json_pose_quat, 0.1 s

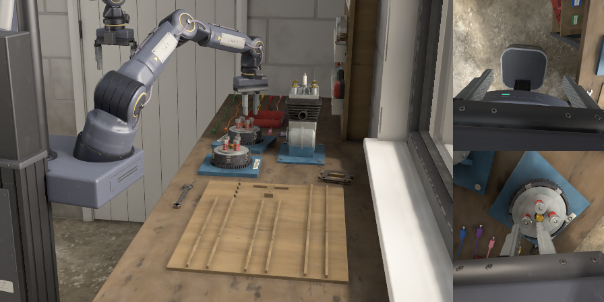R 629 -388 118, 0 0 -100, -63 77 0, 25. L 377 -20 291, 0 0 -100, 0 -100 0, 110. Base. Camera -1390 -1011 668, 90 31 -31, 33 -94 0
{"right": {"position": [0.629, -0.388, 0.118], "rotation": [0.000, 0.336, -0.942, 0.002], "gripper": 0.025}, "left": {"position": [0.377, -0.020, 0.291], "rotation": [0.000, -1.000, 0.000, 0.001], "gripper": 0.110}, "base": [0.000, 0.000, 0.000]}

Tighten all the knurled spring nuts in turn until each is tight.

{"right": {"position": [0.629, -0.392, 0.107], "rotation": [0.000, 0.413, -0.911, 0.001]}}
